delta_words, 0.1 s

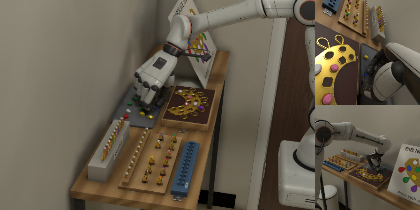R 16 829 1573, -13 99 11, -59 1 -81, 0, tips 24 52 154, 26 79 156, 9 62 102, -14 57 91, -30 56 82. Base. Camera 1685, 2 46 89, 100 -4 0

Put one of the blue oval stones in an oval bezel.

R up 5 open 1t500502499i500499499m500500496r500500496l501501497 B500500500
